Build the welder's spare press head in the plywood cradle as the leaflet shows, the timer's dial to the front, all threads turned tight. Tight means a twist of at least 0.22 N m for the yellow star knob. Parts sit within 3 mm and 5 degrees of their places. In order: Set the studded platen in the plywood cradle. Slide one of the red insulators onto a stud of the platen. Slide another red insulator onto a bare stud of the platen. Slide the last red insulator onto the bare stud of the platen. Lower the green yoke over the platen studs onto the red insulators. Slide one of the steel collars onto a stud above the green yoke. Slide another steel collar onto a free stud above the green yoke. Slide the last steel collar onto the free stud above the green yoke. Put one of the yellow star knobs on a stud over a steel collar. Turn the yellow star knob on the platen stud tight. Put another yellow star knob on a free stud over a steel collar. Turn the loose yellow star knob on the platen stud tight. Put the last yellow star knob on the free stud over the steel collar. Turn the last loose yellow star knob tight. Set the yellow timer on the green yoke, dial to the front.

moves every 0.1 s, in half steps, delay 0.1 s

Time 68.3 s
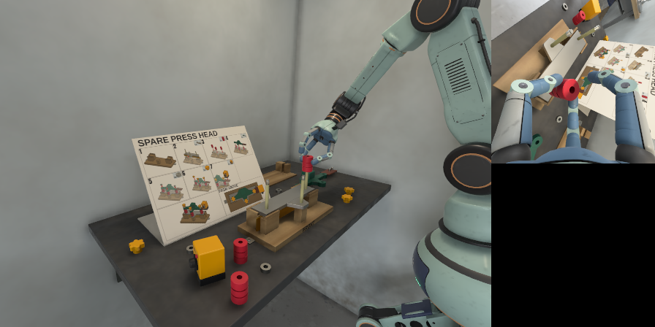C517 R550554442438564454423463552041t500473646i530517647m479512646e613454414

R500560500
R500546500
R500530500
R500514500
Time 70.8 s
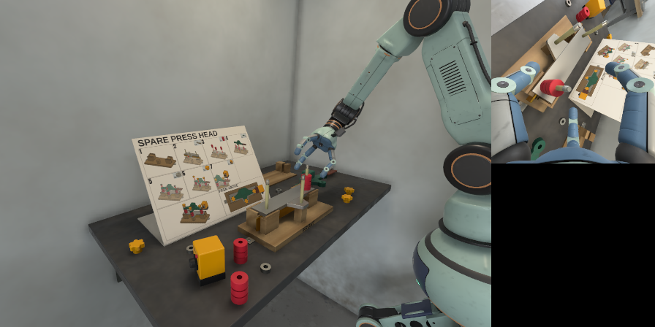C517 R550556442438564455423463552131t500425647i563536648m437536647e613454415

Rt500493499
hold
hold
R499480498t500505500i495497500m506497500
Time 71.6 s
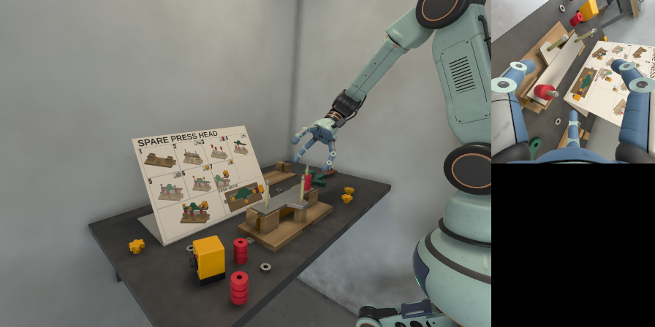C517 R546545437437564457425463554121t500432647i559534647m441534647e617450404

R448462418500510500500t500504500i491495500m510494500
R443472412501512502500t500505500i490494500m510494500
R442476410501512502500t500507500i489494500m510494500
R442478410500512500500t500508500i490494500m510494500
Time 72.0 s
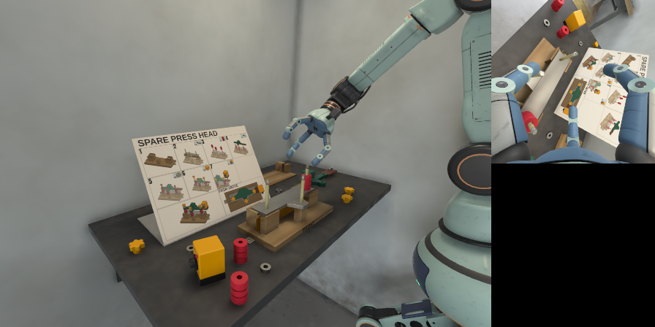C517 R534538418433564463430462560097t500439647i547527647m453527647e626447392

R442480410500510500500t500508500i490494500m510494500
R441480409501510502500t500508500i490494500m510494500
R440480412501508502500t500509500i490494500m511494500
R436480410t500509500i496497500m505498500
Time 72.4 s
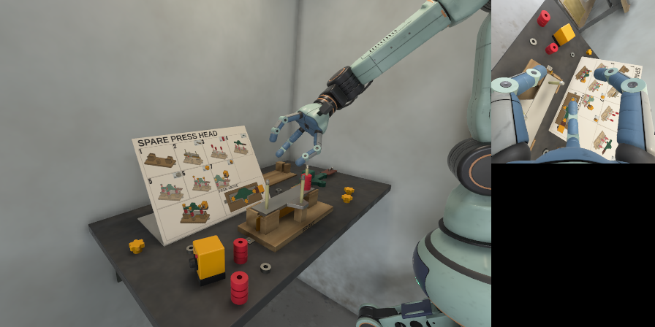C517 R521534399431565468434462565072t500449647i535520647m465520647e632446390

R437488414t500511500i496497500m504498500
R443516430498490501500t500512500i496498500
R451550447498478501500t500503499i494497499m506496499
R463582468501478502500t500511497i482490494m517490494
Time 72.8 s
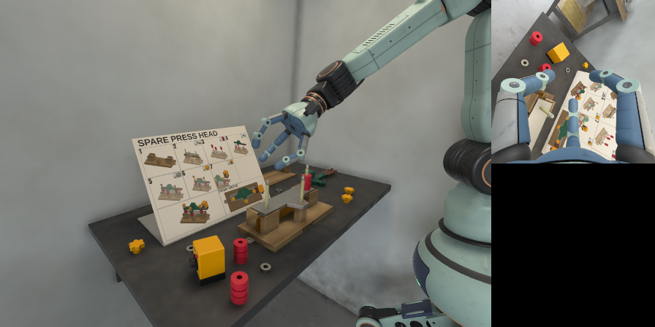C517 R509537383433564463430462560056t500462647i530517647m470517647e622447394

R476600483501488502500t500504499i496498499m504497499
R485604491500494500500t500512498i490495497m509495497
R489604493500496500500t500499502i509505503m491505503
R491594495
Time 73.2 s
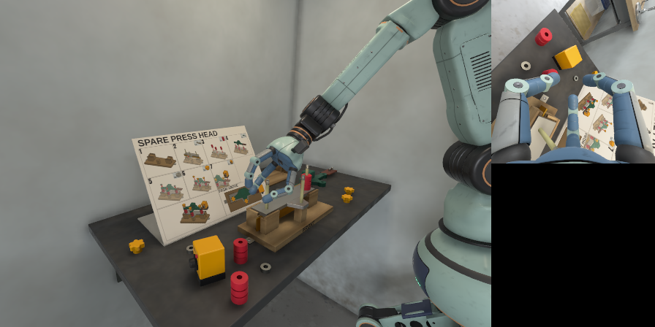C517 R505559380436565459426462555037t500470645i521513644m479512644e603454397

R493578495
R496556498t500498500
R499540498
R499522498
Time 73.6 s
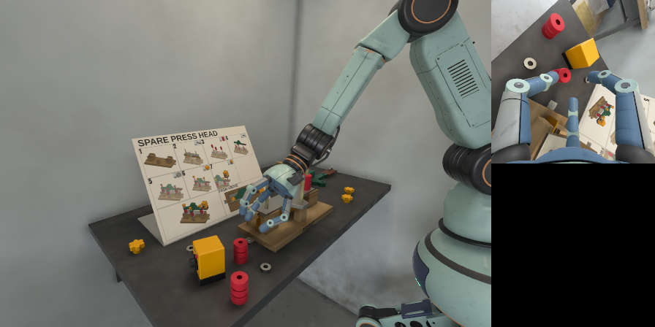C517 R504573379436564459426461555053t500466647i530517647m471517647e592459399

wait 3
R500500500
hold
hold
R491510495
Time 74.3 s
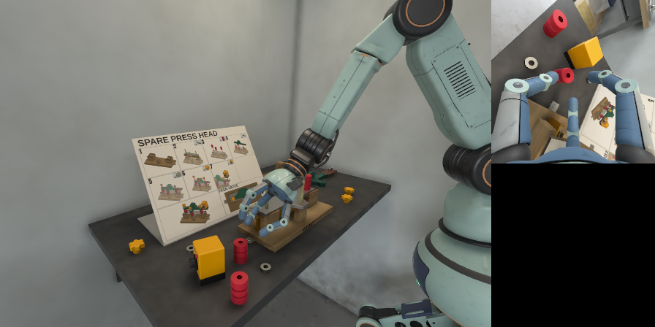C517 R504574379436564459426461555053t500466647i530517647m471517647e591460399

R481522490
R476528486498498501500
R477530488
R480532488500500500500
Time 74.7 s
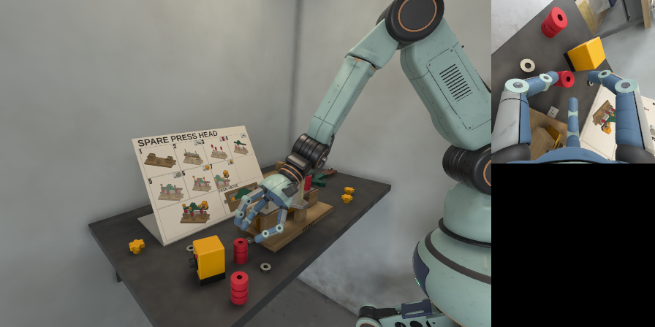C517 R500578377436564458426461555053t500466647i530517647m471517647e584464399

R480528488
R484524490
R488518492
R495510497
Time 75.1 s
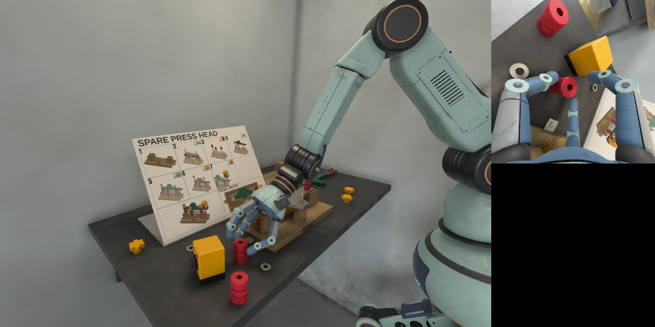C517 R496584375436564458426462555053t500466647i530517647m471517647e579469399

hold
hold
hold
Rt500508500m508495500
hold
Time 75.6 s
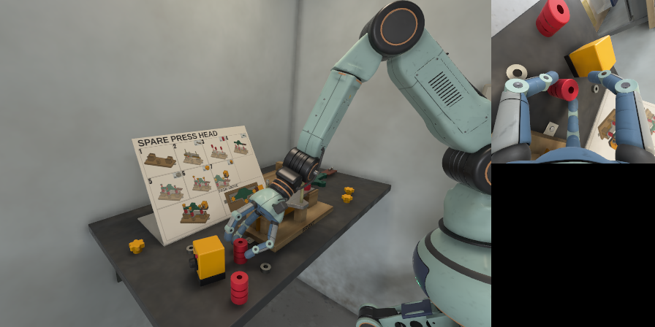C517 R496585374436564458426461555053t500466647i530517647m471517647e579469399

Rm507496500
hold
Rt500502500m503499499
Rt500503500m504498499
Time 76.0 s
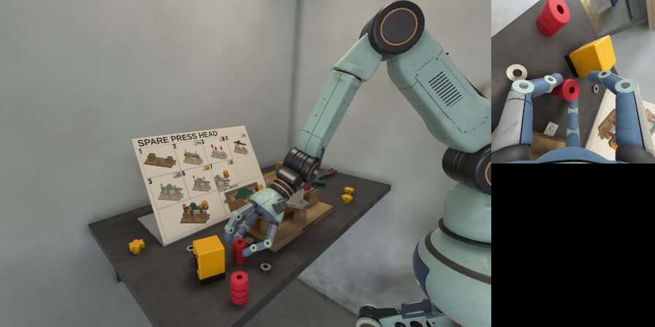C517 R496585374436564458426461555043t500473647i530517647m477513647e579469399

Rm505497498
Rt500504499m505496498
Rt500504498
Rm504495498
